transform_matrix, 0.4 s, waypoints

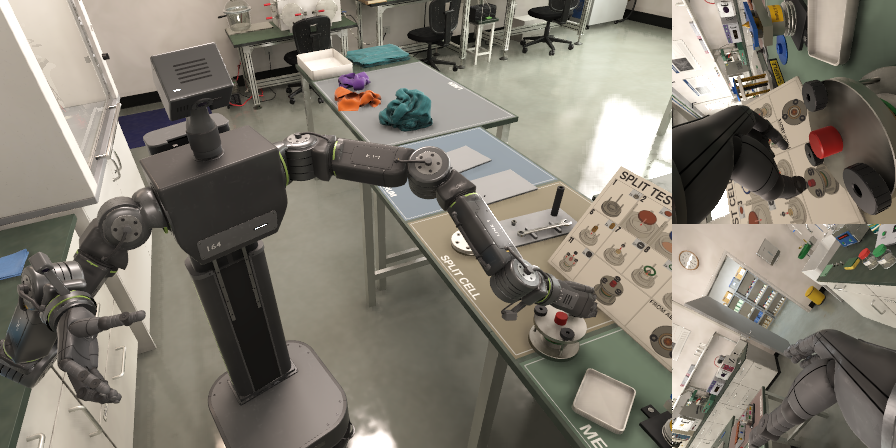R 476 -272 409, 69 73 5, 71 -65 -27, 81, tips 13 -10 103, 18 89 104, 3 90 105, -11 90 102, -24 88 86. L 647 534 117, -20 79 -58, -97 -24 0, 23, tips 12 -15 105, 13 -63 105, 6 -37 63, -8 -34 56, -18 -33 50. Base. Camera 936 -198 852, -70 39 -60, 54 84 -8
right matrix: 0.166 0.708 0.687 0.476 -0.217 -0.653 0.726 -0.272 0.962 -0.269 0.045 0.409; gripper: 0.081; thumb: 0.013 -0.010 0.103; index: 0.018 0.089 0.104; middle: 0.003 0.090 0.105; ring: -0.011 0.090 0.102; little: -0.024 0.088 0.086
left matrix: 0.140 -0.970 -0.197 0.647 -0.559 -0.241 0.793 0.534 -0.817 -0.001 -0.576 0.117; gripper: 0.023; thumb: 0.012 -0.015 0.105; index: 0.013 -0.063 0.105; middle: 0.006 -0.037 0.063; ring: -0.008 -0.034 0.056; little: -0.018 -0.033 0.050
base: 0.000 0.000 0.000

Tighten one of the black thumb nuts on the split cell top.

right matrix: 0.165 0.708 0.687 0.476 -0.217 -0.653 0.726 -0.272 0.962 -0.269 0.046 0.409
left matrix: 0.141 -0.970 -0.197 0.647 -0.558 -0.242 0.794 0.535 -0.818 -0.002 -0.576 0.111; index: 0.012 -0.063 0.105
